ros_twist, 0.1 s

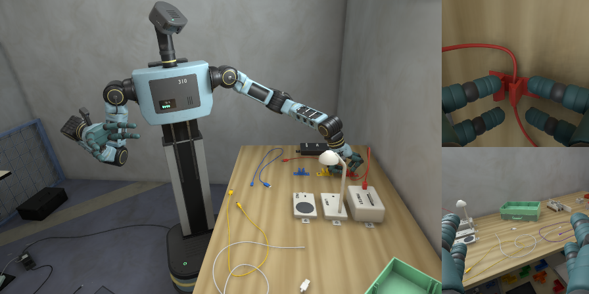R 461 -206 341, 73 68 -6, 67 -73 -11, 112, tips 19 -66 131, 19 66 131, -19 66 131, -19 -66 131. L 438 617 15, 16 34 -93, -41 -83 -37, 22, tips 19 18 109, 19 -20 110, -19 -18 109, -19 18 109. Base. Camera 1203 -48 617, -89 17 -43, 24 96 -11

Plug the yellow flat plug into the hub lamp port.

right_twist: {linear: {x: 0.000, y: 0.000, z: 0.000}, angular: {x: 0.00, y: 0.00, z: 0.00}}
right_gripper: {position: 0.112}
right_thumb: {thumb_x: 0.000, thumb_y: 0.000, thumb_z: 0.000}
right_index: {index_x: 0.000, index_y: 0.000, index_z: 0.000}
right_middle: {middle_x: 0.000, middle_y: 0.000, middle_z: 0.000}
right_ring: {ring_x: 0.000, ring_y: 0.000, ring_z: 0.000}
left_twist: {linear: {x: -0.005, y: -0.204, z: 0.054}, angular: {x: -0.05, y: 0.52, z: -0.11}}
left_gripper: {position: 0.021}
left_thumb: {thumb_x: 0.000, thumb_y: 0.000, thumb_z: 0.000}
left_index: {index_x: 0.000, index_y: 0.000, index_z: 0.000}
left_middle: {middle_x: 0.000, middle_y: 0.000, middle_z: 0.000}
left_ring: {ring_x: 0.000, ring_y: 0.000, ring_z: 0.000}
cmd_vel: {linear: {x: 0.000, y: 0.000}, angular: {z: 0.00}}
